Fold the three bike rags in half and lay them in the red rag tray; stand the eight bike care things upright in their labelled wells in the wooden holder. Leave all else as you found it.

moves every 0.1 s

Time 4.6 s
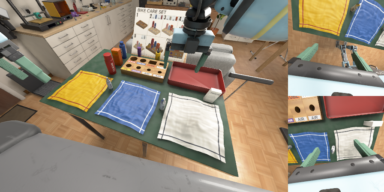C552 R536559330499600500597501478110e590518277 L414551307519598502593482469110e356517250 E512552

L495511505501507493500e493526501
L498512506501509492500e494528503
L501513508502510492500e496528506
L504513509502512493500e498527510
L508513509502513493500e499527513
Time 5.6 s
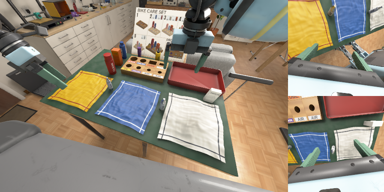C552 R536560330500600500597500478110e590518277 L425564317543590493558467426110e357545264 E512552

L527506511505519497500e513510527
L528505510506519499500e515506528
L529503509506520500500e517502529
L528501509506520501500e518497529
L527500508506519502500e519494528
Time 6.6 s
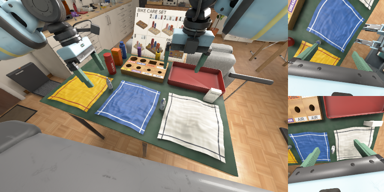C552 R536560330500600500597500478110e590518277 L453565326525596488493489401110e377540293 E512552

L515495505506514507500e517480514
L513495505506513507500e516481512
L511495505506512507500e515482510
Re499498500 L508495504505510507500e514481508
L506495504505509507500e513482506
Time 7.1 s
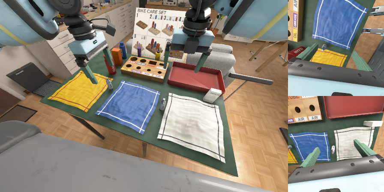C552 R536560330500600500597500478110e590518277 L459562328511599493473497404110e386529299 E512552

L505496504504508506500e512485505
L504495504504506505500e509487503
L503497502503505504500e508488502
L502496502502504503500
L501497502502503503500
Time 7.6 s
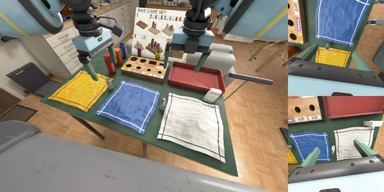C552 R536560330500600500597501478110e590518277 L461560330501600499461500408110e391522301 E512552

hold
hold
R499500500500501500500
R498500499500503500500
R497501498500505500500 L501501500
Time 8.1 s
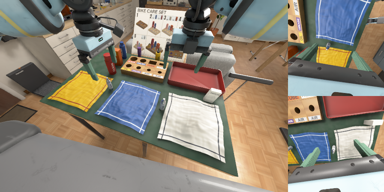C552 R536560330500600500597501475110e590518277 L461560330500600500461500408110e392522301 E512552

R495502497500507500495 L501502500500500500496
R493502496500510500500 L500502500
R492502495500513500496 L500502500500500500493
R491503494500515500500 L500503500
R490503494500516500497 L500504500500500500497
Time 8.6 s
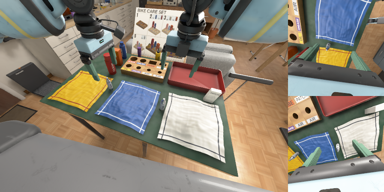C552 R531561327500600500588500453098e589517277 L461561330500600500461500408100e392522301 E512552

R490503494500516500500 L500503500
R490503494500516500496 L499503500500500500497
R490504494500516500500 L500503500
R490503494500516500496 L500503500500500500497e500497499
R490503494500516500500 L500503500
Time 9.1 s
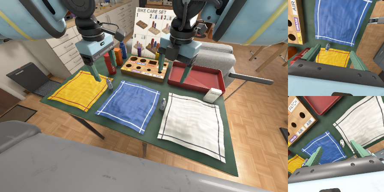C552 R526563324500600500572500430090e587517278 L461563330500600500461500408094e392522301 E512552

R490503493500516500497 L500503500500500500497
R490503493500516500500 L500504500
R490503494500516500496 L500504500
R490503494500516500500 L500503500
R490504494500516500497 L500503500500500500495
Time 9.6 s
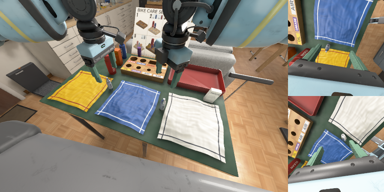C552 R520564321500600500544500410080e584516279 L461564330500600500461500408086e392523301 E512552

R490504494500517500500 L500503500
R490503494500516500496 L500503500500500500497
R489503494500516500500 L500503500
R489503494500516500496e493494500 L500503500500500500497
R490503494500516500500 L500503500
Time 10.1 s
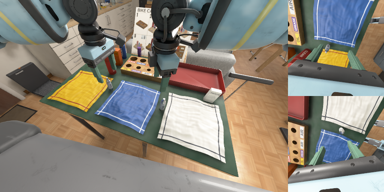C552 R515566318500600500517500401072e581514279 L461566330500600500461500408080e391524301 E512552

R490503494500516500497 L500503499500500500497
R490503494500516500500 L500504500
R490503494500516500496 L500504500500500500497
R490503494500517500500 L500503500
R490503494500516500496 L500503500500500500496
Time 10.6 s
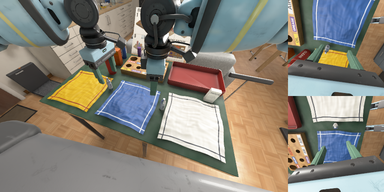C552 R509568314500600500482500402061e577512280 L461568330500600500461500408070e391525301 E512552

R491505494500514500500 L500505500
R492508495500513500497 L500508500500500500495
R493511496500511500500 L500511500
R495514497500508500496 L500514500500500500494
R497518498500505500500 L500518499
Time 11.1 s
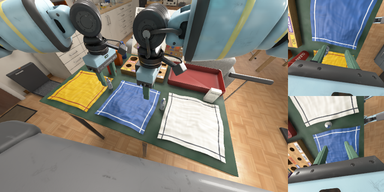C552 R505574312501600500462500407054e574513281 L461574330500600500461500408059e391527301 E512552

R498521499500503500497 L500521500500500499494
R499522499 L500521500
R500521500e500506502 L500520500500500500496
R500517500 L500517499
R500513499500500501497 L500514500
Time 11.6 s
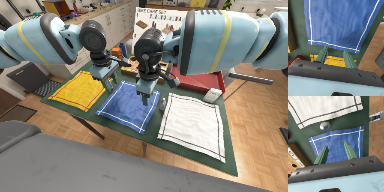C552 R504585312500600500461500408048e574517282 L461585330500600500461500408049e390532302 E512552

R500509500 L499510500
R500505501 L500506500
R500502500
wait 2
R500500500
hold
